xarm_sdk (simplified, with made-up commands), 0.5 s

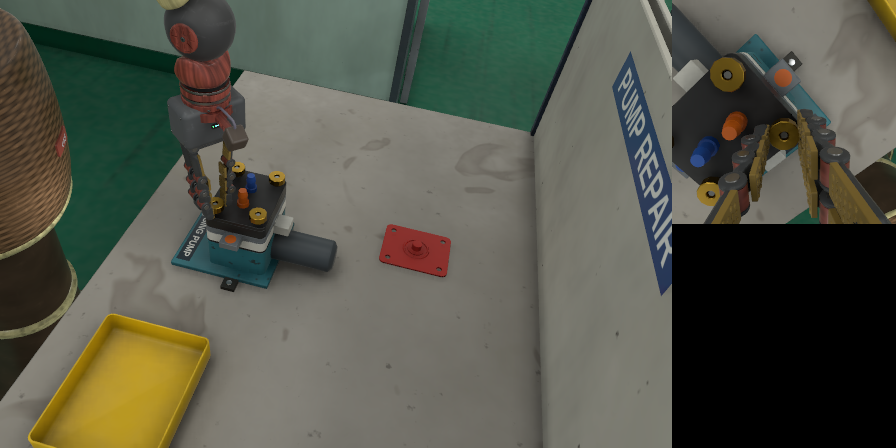R 478 -216 151, 0 0 -100, -86 -50 0, 25. Camera 525 -852 737, 16 69 -71, 99 -13 10
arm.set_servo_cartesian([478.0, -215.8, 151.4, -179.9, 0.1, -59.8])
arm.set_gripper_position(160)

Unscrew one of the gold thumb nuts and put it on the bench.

arm.set_servo_cartesian([478.6, -215.7, 151.8, -179.9, 0.2, -39.0])
arm.set_gripper_position(256)
